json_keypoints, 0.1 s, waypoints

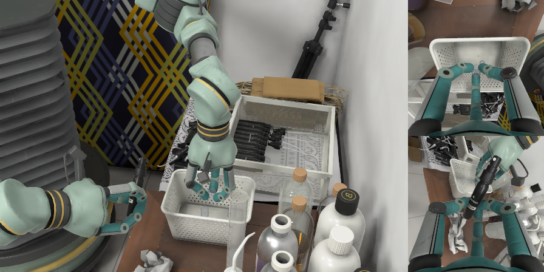R 620 90 616, -4 88 -47, 98 12 16, 11, tips 0 -22 147, 10 6 143, -1 6 145. L 613 262 550, 0 0 -100, -29 -96 0, 12, tips 0 14 146, 11 -7 146, -12 -7 146. Camera 1201 -183 1237, -65 47 -60, 58 81 1
{"right": {"points": [624.0, -15.4, 672.4, 604.4, 88.5, 613.6, 635.0, 92.4, 618.7], "thumb": [0.0, -22.3, 146.6], "index": [10.5, 6.3, 142.9], "middle": [-1.4, 6.1, 144.5]}, "left": {"points": [613.0, 261.9, 669.5, 608.9, 246.7, 549.5, 617.9, 276.9, 549.5], "thumb": [0.0, 13.6, 145.9], "index": [11.4, -6.7, 146.2], "middle": [-12.5, -7.4, 146.3]}}

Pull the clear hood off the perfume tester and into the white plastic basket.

{"right": {"points": [624.8, -15.6, 672.8, 609.7, 88.9, 614.8, 630.0, 91.6, 618.2], "thumb": [0.0, -8.7, 141.0], "index": [3.2, 1.2, 138.5], "middle": [6.6, -6.9, 136.5]}, "left": {"points": [612.7, 262.1, 604.5, 610.4, 252.4, 484.5, 616.2, 271.6, 484.5], "thumb": [-1.0, 2.6, 140.8], "index": [-3.8, -1.0, 137.4], "middle": [6.2, 2.7, 134.5]}}
